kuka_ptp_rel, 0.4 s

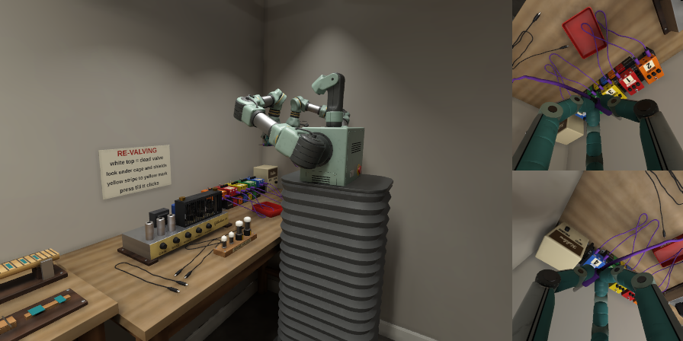R joints 144 66 -126 81 -113 117 54, 472 -519 370, 21 3 -98, -13 99 1, 6, tips 0 -13 145, 6 8 143, -4 8 143. L joints 114 -10 -77 81 -125 124 129, 422 -167 371, 24 -5 -97, 19 98 0, 7, tips 0 12 145, 7 -9 143, -4 -9 143. Torso joints 422. Base. Camera -312 1078 482, 54 -83 -17, -84 -55 1

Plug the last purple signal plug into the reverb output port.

R: PTP_REL {A1 -0.06, A2 -0.05, A3 0.01, A4 -0.06, A5 0.03, A6 -0.04, A7 0.00}
R: GRIP(19.1)
L: PTP_REL {A1 -0.02, A2 0.00, A3 -0.02, A4 -0.05, A5 0.00, A6 -0.02, A7 -0.05}
L: GRIP(19.3)
SET_base({forward 1.4, left -14.1, turn_left 0.03})
